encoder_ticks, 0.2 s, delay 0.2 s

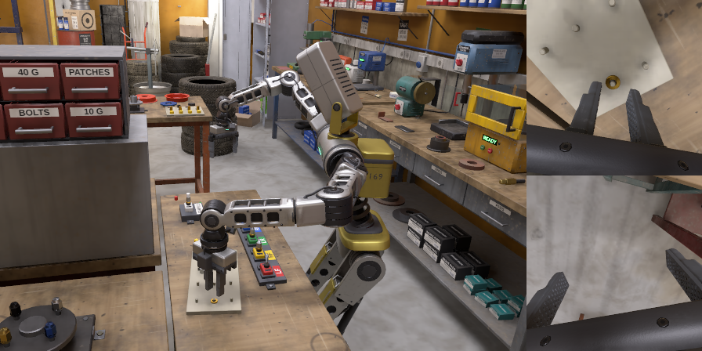R joints -41 136 26 87 -53 70 -114, 478 -355 131, 0 0 -100, 75 66 0, 110. L joints 113 76 -120 81 -84 84 -125, 420 511 56, -1 0 -100, -78 62 0, 29. Torso joints 396. Base. Camera 307 1503 757, 0 -93 -36, -100 -1 4
1579,3600,2344,3034,1444,2849,746,110,3337,2917,681,2975,1097,3001,624,29,396,0,0,2048

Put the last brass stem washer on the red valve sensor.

1579,3600,2344,3034,1444,2850,746,110,3348,2916,663,2978,1098,2992,626,29,396,0,0,2048
